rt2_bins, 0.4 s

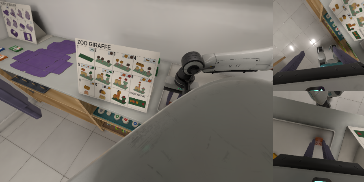R 247 -369 25, 0 0 -100, 83 55 0, 30. L 346 138 295, 0 0 -100, 0 -100 0, 128. Base. Head -37 52. Camera 130 -46 499, 49 -37 -78, -60 -80 0

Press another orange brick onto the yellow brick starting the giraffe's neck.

0 141 113 149 128 128 129 214 128 128 128 128 128 128 0 128 128 128 128 128
